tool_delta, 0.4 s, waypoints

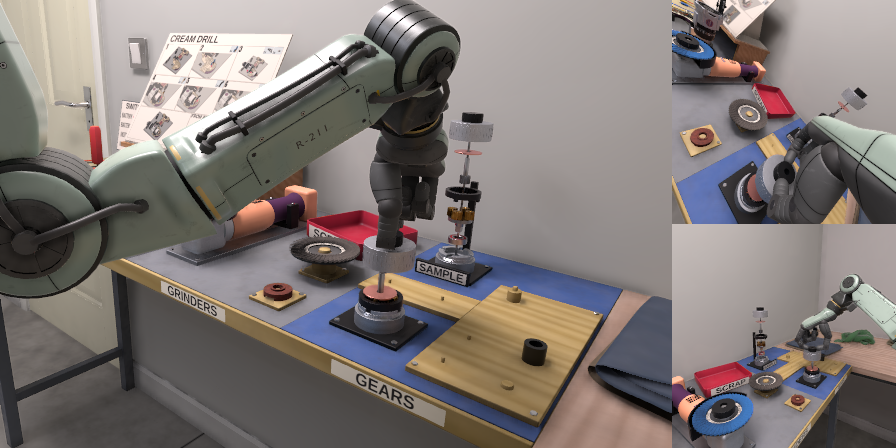R 81 214 620, 1 100 1, 25 -1 97, 14, tips 23 33 129, 23 78 131, 8 54 75, -14 52 67. Base. Camera 324, 1 30 95, 100 -5 0

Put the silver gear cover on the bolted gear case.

R505498503500501500486t501510496i502489496m500500500r500500500 B500500500
